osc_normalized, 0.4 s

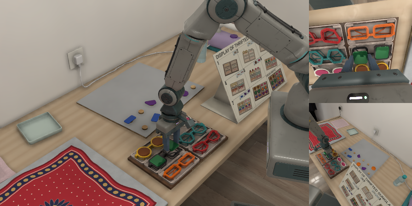R 492 75 839, 0 0 -100, 47 88 0, 42. Base. Camera 284 1004 1719, 22 -78 -59, -97 -26 -2

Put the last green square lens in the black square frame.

[-0.003, -0.001, -0.016, 0.000, 0.000, 0.000, 0.41, 0.000, 0.000, 0.000]
